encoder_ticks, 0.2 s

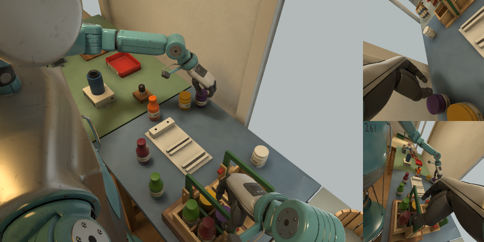R joints 39 69 -31 128 107 -70 -18, 324 -203 279, -22 16 -96, 36 93 7, 29, tips 15 16 125, 15 77 126, 7 44 74. L joints 54 46 -59 79 71 -45 -37, 578 269 104, 22 15 -96, -56 83 0, 8, tips 15 -30 124, 16 -63 125, 7 -43 74. Torso joints 359. Base. Camera 125 -383 831, 32 58 -75, 88 -47 1
2490,2834,1701,3501,3262,1249,1843,29,15,16,125,15,77,126,7,44,74,2660,2568,1374,2951,2861,1536,1622,8,15,-30,124,16,-63,125,7,-43,74,359,0,0,2048

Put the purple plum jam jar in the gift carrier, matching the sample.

2490,2834,1701,3501,3262,1249,1843,29,15,16,125,15,77,126,7,44,74,2671,2578,1394,2893,2935,1523,1524,13,15,-25,124,16,-68,125,7,-43,74,359,0,0,2048
